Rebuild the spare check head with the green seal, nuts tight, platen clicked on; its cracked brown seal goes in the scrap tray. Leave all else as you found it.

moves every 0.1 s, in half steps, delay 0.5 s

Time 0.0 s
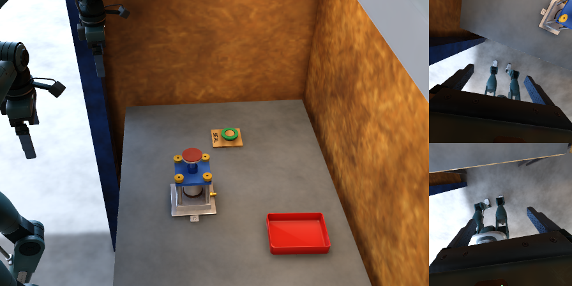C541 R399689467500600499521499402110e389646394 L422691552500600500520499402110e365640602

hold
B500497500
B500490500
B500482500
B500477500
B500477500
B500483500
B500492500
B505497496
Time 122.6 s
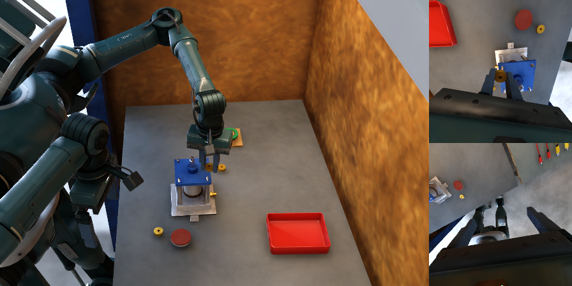C541 R449689408500600499483499402110e413646343 L501732491499600499413500549023e471664559

L531590483498604499500
L523592486500602498500
L518594490500602498500
L513586493498604499500e508544471
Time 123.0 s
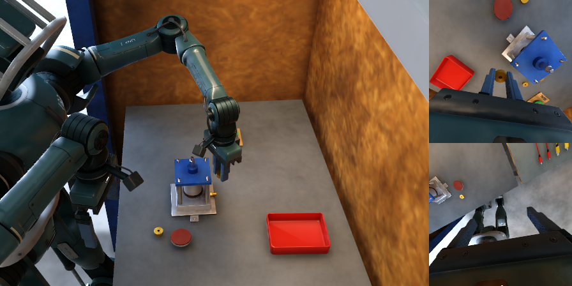C541 R449689408500600499483499402110e413646343 L510740486498600500463500593023e476671550

L505574497498604500500
L502554500498582499500
L500536500500544498500
L500518502500516500500
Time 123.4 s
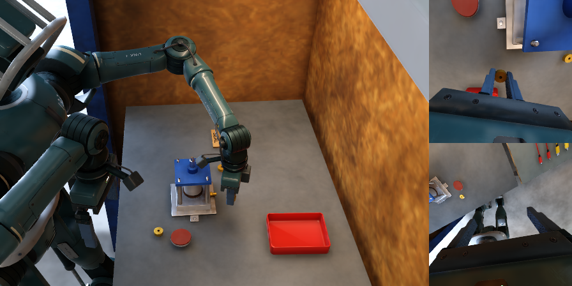C541 R449689408500600499483499402110e413646343 L516762482499600500546501589023e479682543

L500508500
hold
hold
L500504500500500500511
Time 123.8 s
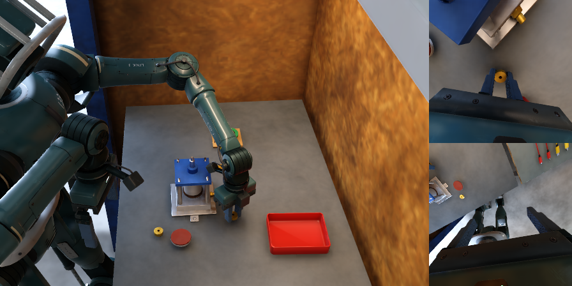C541 R449689408500600499483499402110e413646343 L517774482499600499586501552023e480688540

hold
hold
hold
hold
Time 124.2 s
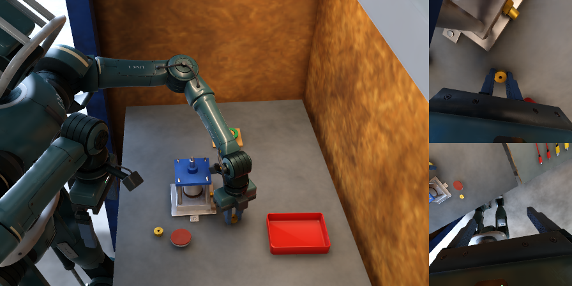C541 R449689408500600499483499402110e413646343 L517775482499600499588501548025e480689540

hold
L500466500500520500500
L498430500500542500500
L495404503500562500500
L490398509500576500500
L482394512498584500500
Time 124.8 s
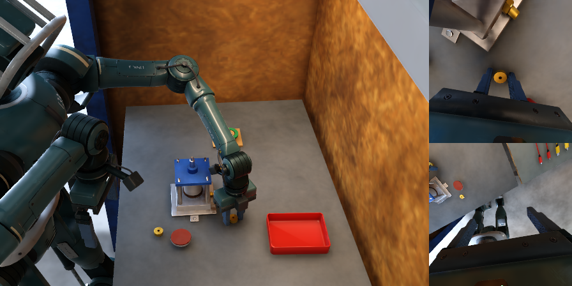C541 R449689408500600499483499402110e413646343 L517776482499600499588501548034e480689540

L472396519499586502500
L461402528500586502500
L450412534500586500500e471456552
L436426542500586500500e463462560
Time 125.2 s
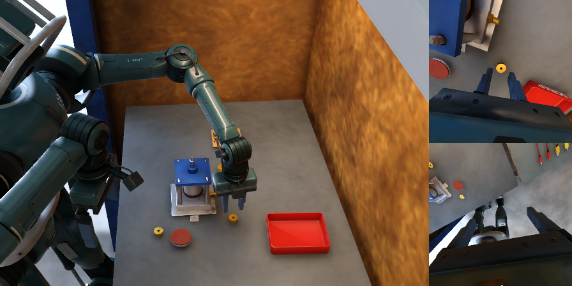C541 R449689408500600499483499402110e413646343 L516757483500600500600500507034e479680545

L425444550500586502500
L419470556500586502500
L422498553500584502500
L445526537500572502500
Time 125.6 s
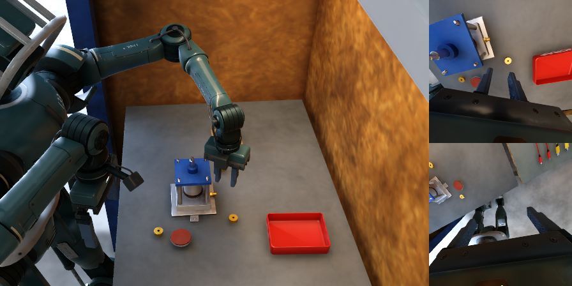C541 R449689408500600499483499402110e413646343 L508736488500600499584499446034e474670556

L470548519500556502500
L489556507500532500500
L497548503
L498528500
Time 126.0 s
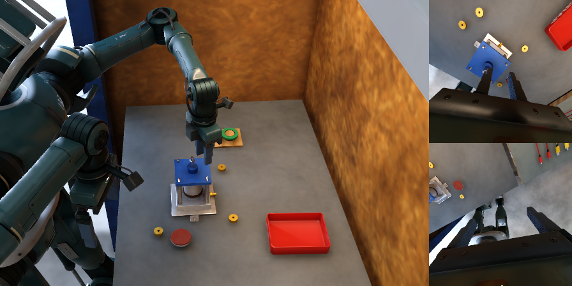C541 R449689408500600499483499401110e413646343 L492729500500600499536499407034e464668570

L500510500
hold
hold
hold
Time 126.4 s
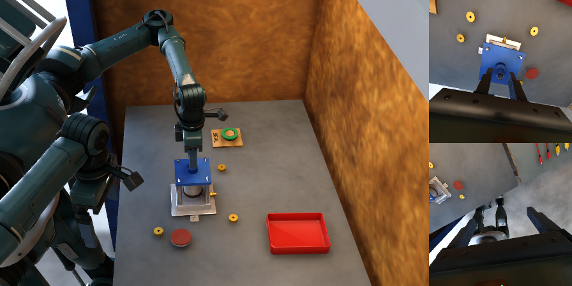C541 R449689408500600499483499402110e413646343 L488739502500600499509499400034e462673573

L502500500500500500466e501492498
L501500498
L501500498
hold
hold
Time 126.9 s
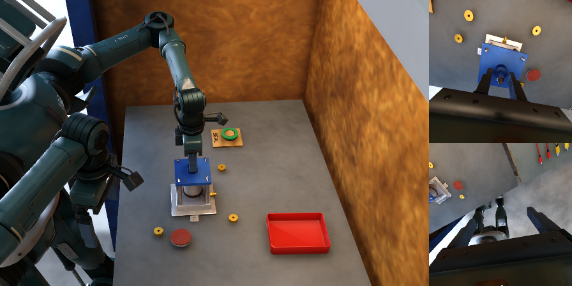C541 R449689408500600499483499402110e413646343 L488741502500600499510499400034e462674573

hold
L500480500
L500462500
L500452500500500500500
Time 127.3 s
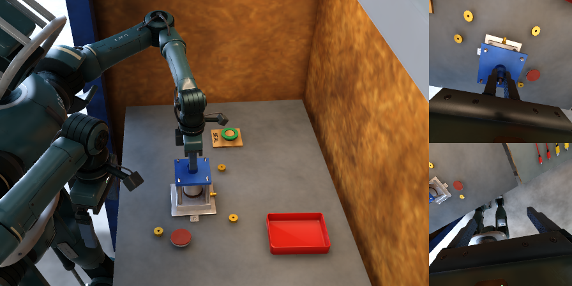C541 R449689408500600499483499402110e413646343 L488741502500600499510499400014e463673572

L500450500
L500450500
L502450500
L509446502
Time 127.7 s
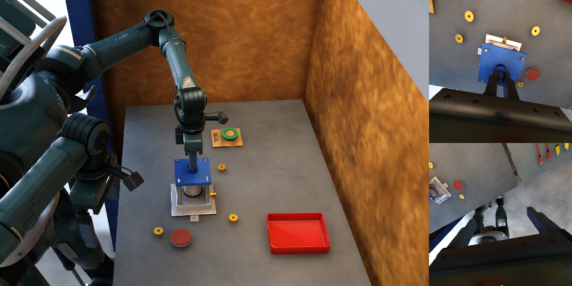C541 R449689408500600499483499402110e413646343 L488736502500600499510499400013e462671573

L518442508
L542450523
L566468538e496490501
L585492548e501500498
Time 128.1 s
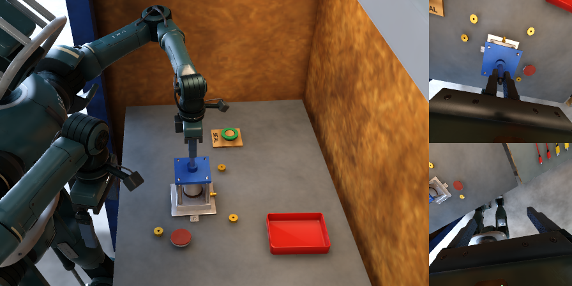C541 R449689408500600499483499402110e413646343 L488727502499600499510499400013e461668573

L592514552e508508492
L592532550e514514489
L588544549502500500500e519518483
L580558545e524522478
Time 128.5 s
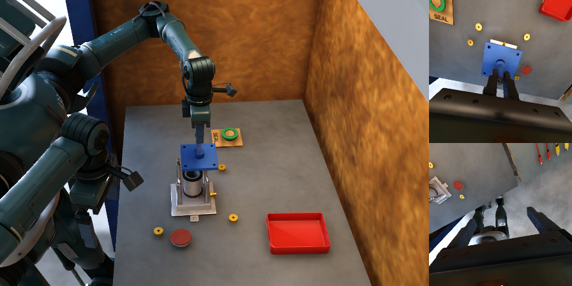C541 R449689408500600499483499402110e413646343 L497717507499600499510499400013e461665573

L573570540e522526478
L564582536
L552588529
L533588519
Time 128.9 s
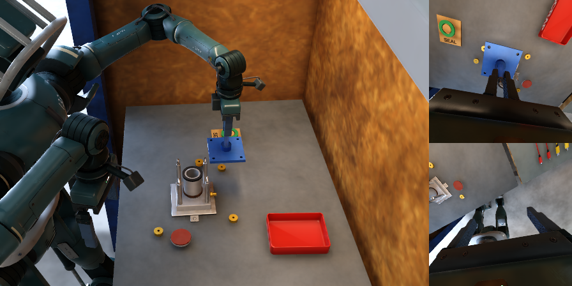C541 R449689408500600499483499401110e413646343 L517723517499600499510499400013e463668571

L519578510
L507556503
L500532500
L500512498
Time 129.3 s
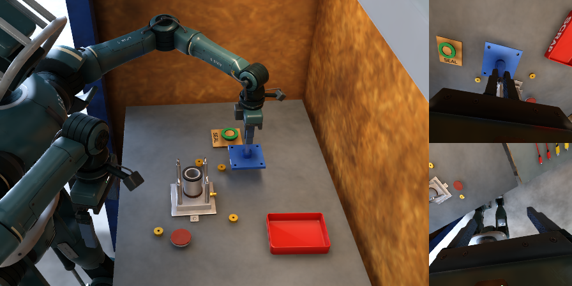C541 R449689408500600499483499402110e413646343 L531741525499600499510499400013e468675566

hold
hold
hold
L500506498500500500513
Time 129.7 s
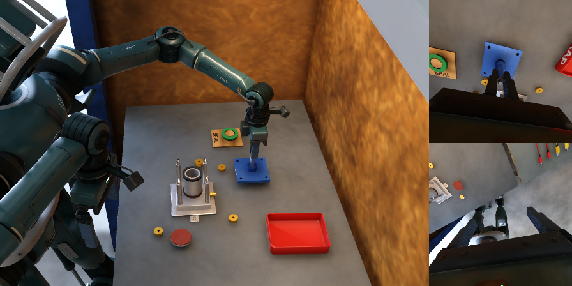C541 R449689408500600499483499402110e413646343 L533754527500600500510500400013e470681564

hold
hold
hold
L499490502
L500470502
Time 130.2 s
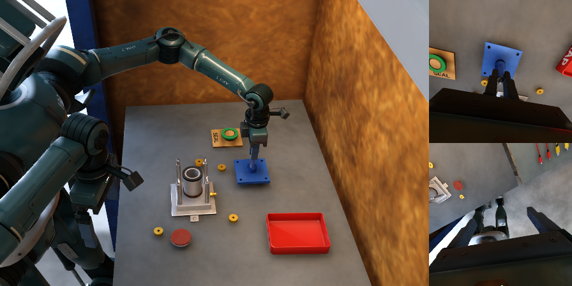C541 R449689408500600499483499402110e413646343 L533754526500600500510500400020e470681563

L500456500
L500454498
L500464500
hold
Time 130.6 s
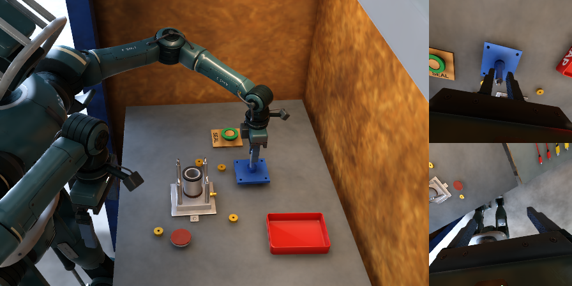C541 R449689408500600499483499402110e413646343 L533754526500600500510500400026e470681564

L500496500
hold
hold
L495478497500500500474
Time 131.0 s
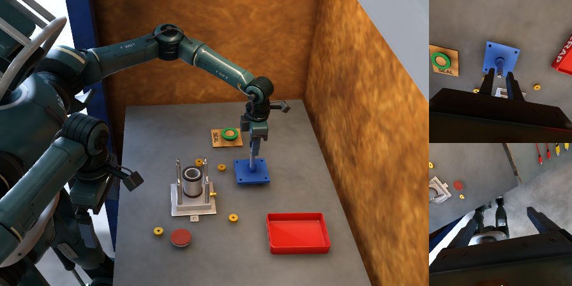C541 R449689408500600499483499402110e413646343 L533745526500600500510500400026e469677565

L486458491
L457454475e484476520
L427466460e476474528
L411482451
L403494447
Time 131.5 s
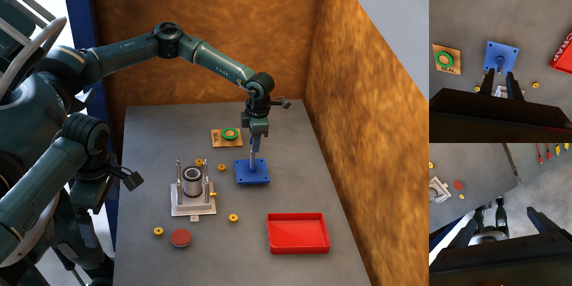C541 R449689408500600499483499402110e413646343 L533744526500600500510500400026e469677565

L401504445
L401512445
L403522447498500500500
L410534449
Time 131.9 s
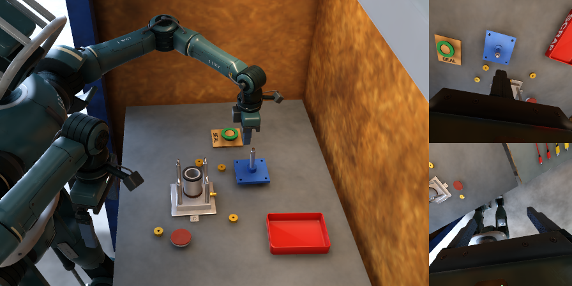C541 R449689408500600499483499402110e413646343 L522735520500600500510500400000e464672570

L434548462
L460556477e510514491
L481556490
L493548497
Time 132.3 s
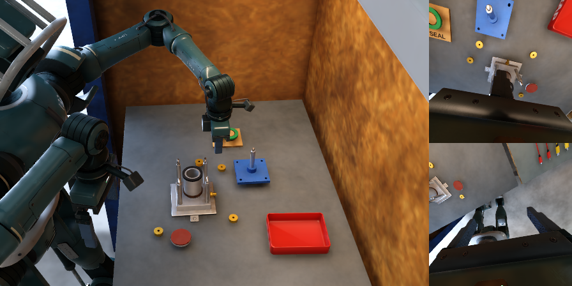C541 R449689408500600499483499402110e413646343 L498738507500600500510500400000e462673573

L498530500
hold
hold
hold
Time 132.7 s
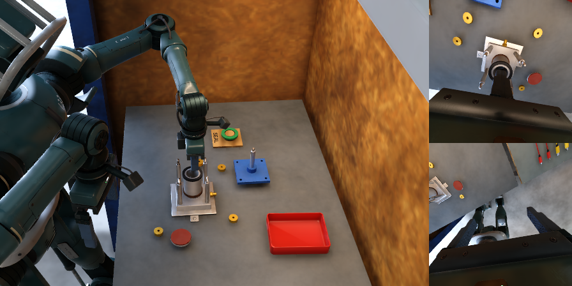C541 R449688408500600499483499402110e413646343 L488747502500600500510500400000e464676572

hold
L500500500500500500515
hold
hold
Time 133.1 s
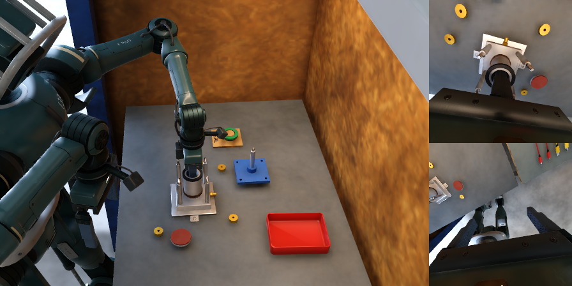C541 R449689408500600499483499402110e413646343 L488752502500600499510499400000e464678571

hold
hold
hold
hold
hold
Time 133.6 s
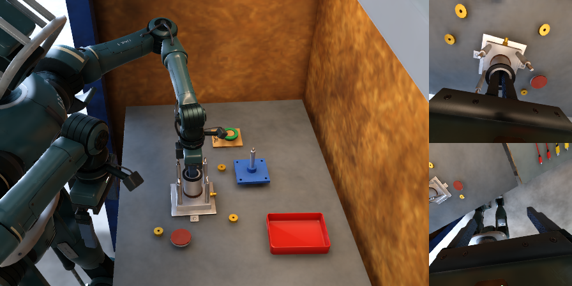C541 R449689408500600499483499402110e413646343 L488752502500600499510499400012e464677571

L500488500
L502474500
L502452500
L504432499
L514412499
L528406498
L546418495e508460482
L562438494e516470474
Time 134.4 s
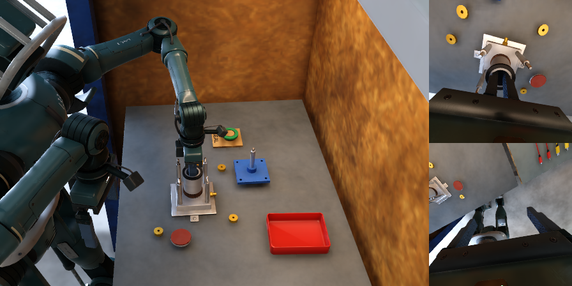C541 R449689408500600499483499402110e413646343 L488749502499600499510499400012e463676572

L576470492e525488465
L585502493e530500460
L585536493
L580560492
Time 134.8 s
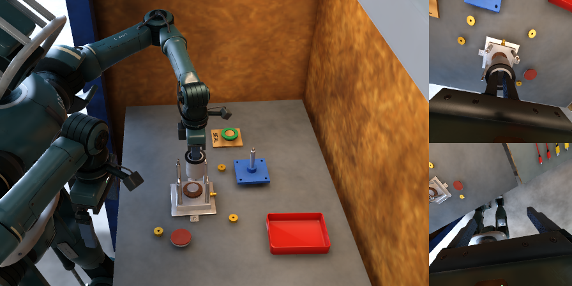C541 R449689408500600499483499402110e413646343 L494729501500600499510499400013e463668571

L566580493
L552590496
L538598497
L528600498
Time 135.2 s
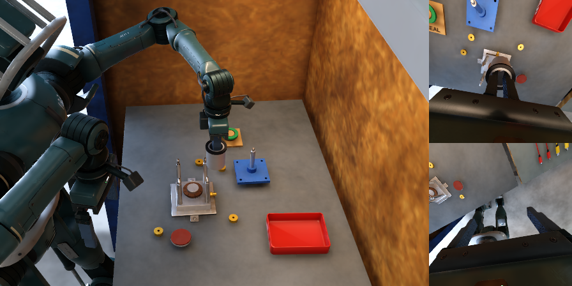C541 R449689408500600499483499402110e413646343 L511728500499600499510499400013e469668563

L518592500
L508576500
L502552500
L498532500
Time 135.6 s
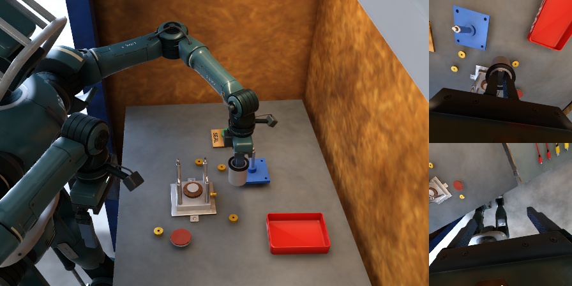C541 R449689408500600499483499402110e413646343 L522743498499600499510499400012e475677555

L500514500500500500500
hold
hold
hold
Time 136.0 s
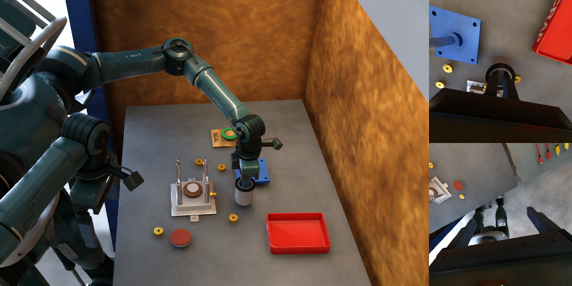C541 R449689408500600499483499402110e413646343 L526762498500600499510499400012e476685551

L500504500500500500494
L500504500500500500494
L498502500500500500493
L498500500
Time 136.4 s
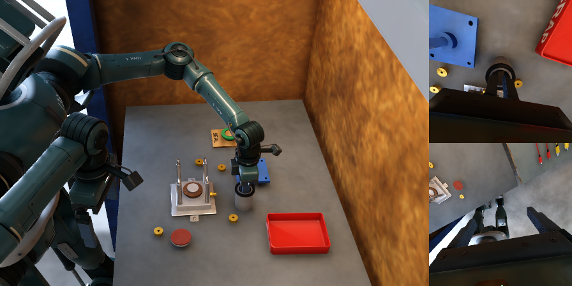C541 R449689408500600499483499402110e413646343 L526764498500600499510499400012e476686551

L500486500
L502462500
L500458500
L500478500
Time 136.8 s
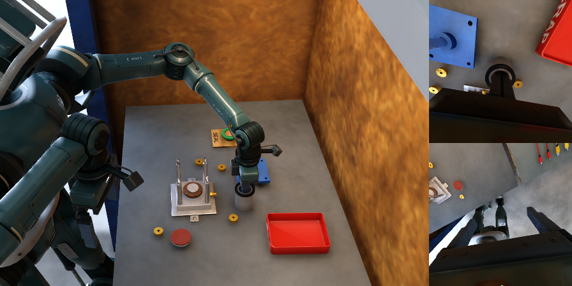C541 R449689408500600499483499402110e413646343 L526764498500600499510499400000e476686551

hold
L500500500
hold
L498484500500500500540e502484500
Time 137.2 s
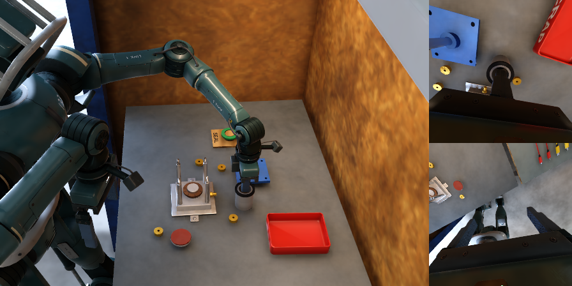C541 R449689408500600499483499402110e413646343 L526758498500600499510499400000e476683552

L496458501500500500540
L482436502500500500540
L460428503500500500540
L438434506500500500540
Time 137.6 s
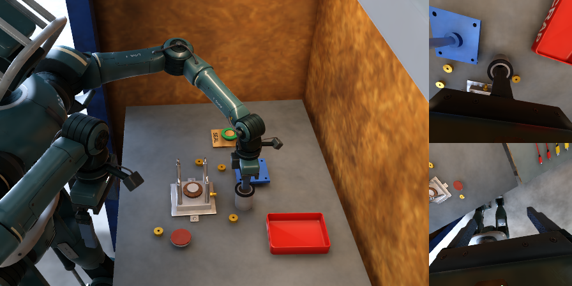C541 R449689408500600499483499402110e413646343 L526758498500600499510499400000e476683552

L420446508500500500540
L410466509500500502539
L403484508
L407508507
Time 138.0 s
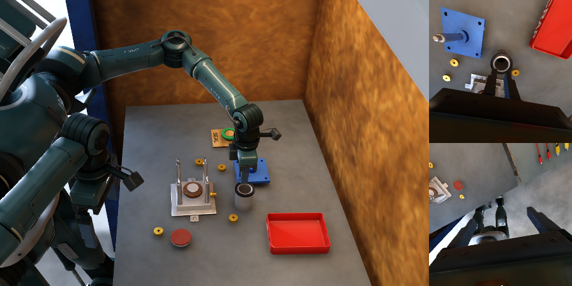C541 R449689408500600499483499402110e413646343 L520744499500600499510499400030e474676556

L417532507e478506530
L436556507
L458576504
L478588503
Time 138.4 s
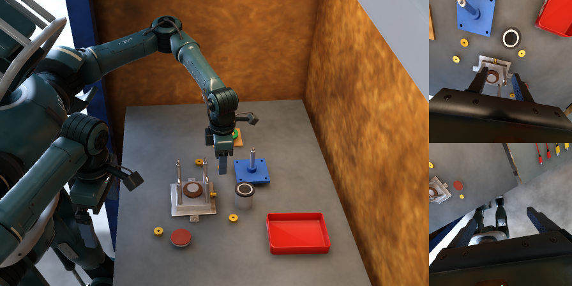C541 R449689408500600499483499402110e413646343 L503738500500600499510499400062e467672567

L492588500500502500500
L498576500
L500558500
L500534500
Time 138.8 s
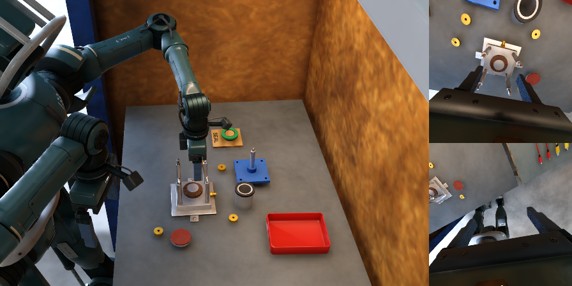C541 R449689408500600499483499402110e413646343 L489748502499600499510499400074e464676571

L500514500
hold
hold
hold
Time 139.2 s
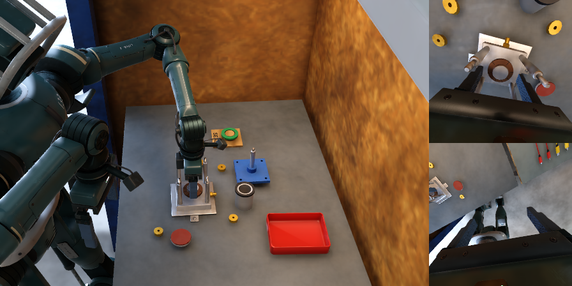C541 R449689408500600499483499402110e413646343 L488765502499600499509500400074e466683569

hold
L502500501500500500476
hold
hold
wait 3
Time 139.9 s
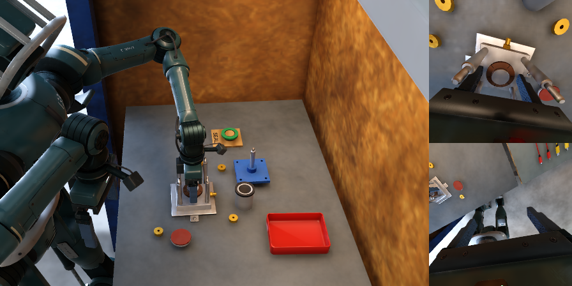C541 R449689408500600499483499402110e413646343 L488767502499600499509499400072e466684569

L500488500
L500474500500500500490
L500454500e497476505
L502438500e496468507
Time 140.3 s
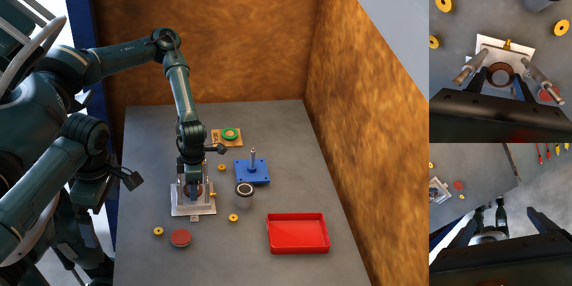C541 R449689408500600499483499402110e413646343 L488767502499600499509499400057e466684569

L501420498500500498500e490464511
L505408497501500496500e492464508
L524416488500502492500e500466498
L548436478499504488500
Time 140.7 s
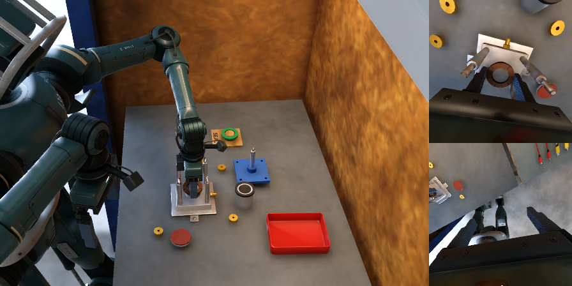C541 R449689408500600499483499402110e413646343 L488761502500600499509499400057e465681570

L574460466501504485500
L593478458501502485500
L602492452500502484500
L602504454500504482500
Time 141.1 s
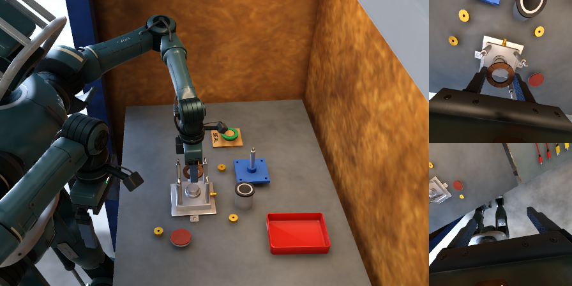C541 R449688408500600499483499402110e413646343 L490743501503600499509499400057e464674571

L602514454500504482500e534504436
L602520454500504484500
L600526454502504483500
L598532454502504481500
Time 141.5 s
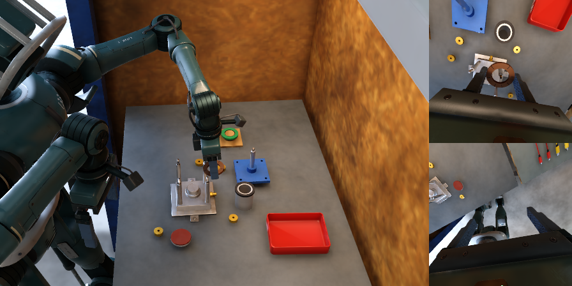C541 R449689408500600499483499402110e413646343 L511737491515599499506498400057e471672561

L598536454500504482500
L597542457500504484500
L593550458500504484500
L585556462502504481500
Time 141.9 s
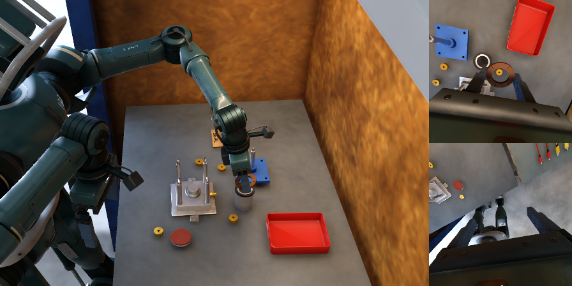C541 R449689408500600499483499402110e413646343 L530741482525597499503499400057e478674547

L567560470502504481500
L545558481502504483500
L523538493501502487500
L508514498
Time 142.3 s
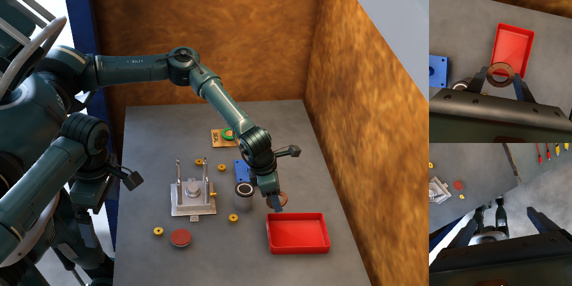C541 R449689408500600499483499402110e413646343 L553751471537593499500499400057e482682529

hold
hold
hold
hold
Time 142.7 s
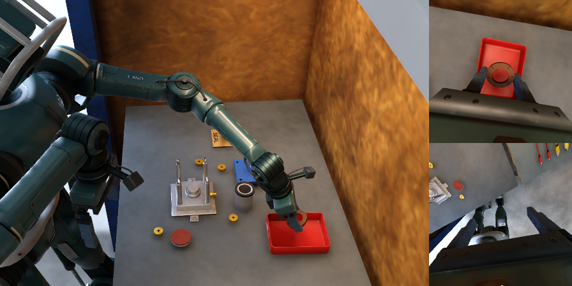C541 R449689408500600499483499402110e413646343 L561760468546589499498500400057e482690517

L507494503
L515488505
L524496507
L526510506
L517512504
L506504501500500500500
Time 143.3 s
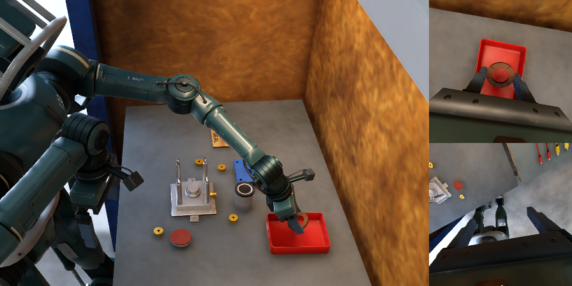C541 R449689408500600499483499402110e413646343 L561760468547588499498500400057e482690517

hold
hold
hold
hold
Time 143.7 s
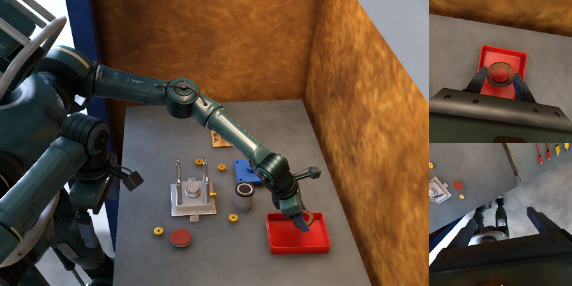C541 R449689408500600499483499402110e413646343 L566760469547588499498500400057e481692512

L500500502
hold
L500500502
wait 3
L500508500
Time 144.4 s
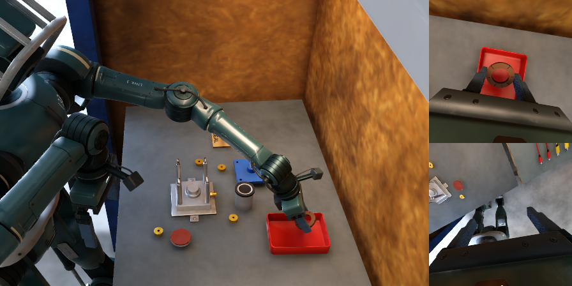C541 R449689408500600499483499402110e413646343 L566760469547588499498500400057e481692512

L500516500
L500528498
L500532500
L500536500
L500536500
L500528500
